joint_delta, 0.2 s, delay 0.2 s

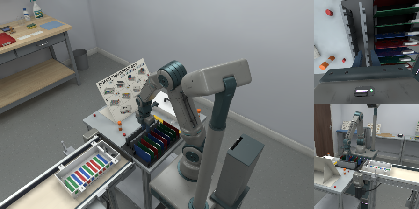R joints -15 18 -20 131 11 33 75, 425 -16 83, 0 1 -100, -100 -3 0, 24. Torso joints 563. Base. Camera -283 635 1090, 52 -56 -65, -73 -68 -1

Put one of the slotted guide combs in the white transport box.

R510521510506516474485500 B500500500
